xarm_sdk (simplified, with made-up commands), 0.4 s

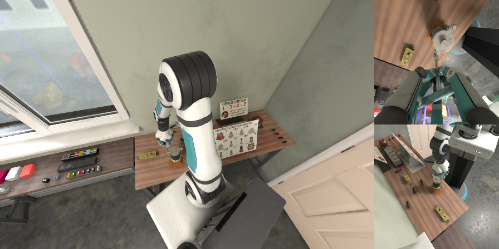R 417 -35 299, -6 10 -99, -66 74 12, 1, tips 0 -9 146, 12 -4 148, 6 8 148, -2 7 148, -6 -2 148. Base. Camera 1 137 1008, 49 -42 -76, -65 -76 0
arm.set_servo_cartesian([417.4, -34.6, 299.0, 173.2, 1.2, -138.5])
arm.set_gripper_position(7)
arm.move_thumb(0.0, -9.2, 146.4)
arm.move_index(11.5, -3.8, 148.0)
arm.move_middle(6.4, 7.5, 147.5)
arm.move_ring(-2.4, 6.6, 148.0)
arm.move_little(-6.3, -1.6, 148.2)
base.move(0.0, 0.0, 0.0)

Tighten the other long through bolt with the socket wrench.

arm.set_servo_cartesian([416.8, -36.0, 297.2, 173.2, 1.1, -183.1])
arm.set_gripper_position(153)
arm.move_thumb(5.0, 14.4, 129.5)
arm.move_index(-14.4, 4.9, 129.2)
arm.move_middle(-17.8, -16.6, 121.4)
arm.move_ring(16.3, -22.5, 120.0)
arm.move_little(24.4, 7.0, 123.3)
base.move(0.1, -0.1, 0.0)
